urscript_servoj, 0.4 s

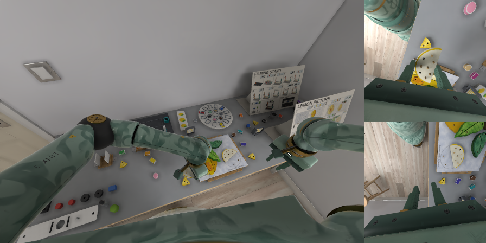R joints 41 98 -69 136 92 -75 133, 244 -400 192, 0 0 -100, 93 36 0, 32. L joints 73 -5 -110 92 94 -88 60, 287 -85 103, 0 0 -100, 94 34 0, 49. Torso joints 435. Base. Head -8 50. Camera 113 -11 668, 63 -9 -77, -14 -99 0
servoj([0.7124, 1.7103, -1.2053, 2.3660, 1.6090, -1.3166, 2.3278]) # right
rq_move(182) # right
servoj([1.2823, -0.0903, -1.9235, 1.6142, 1.6450, -1.5294, 1.0399]) # left
rq_move(141) # left
set_torso([0.435])
set_base([0.000, 0.000, 0.0000])
set_head([-0.1407, 0.8738])

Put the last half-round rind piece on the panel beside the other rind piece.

servoj([0.7121, 1.7122, -1.2063, 2.3667, 1.6079, -1.3139, 2.3263]) # right
servoj([1.2828, -0.0911, -1.9238, 1.6148, 1.6452, -1.5301, 1.0416]) # left
rq_move(169) # left
set_base([0.005, -0.087, 0.0462])
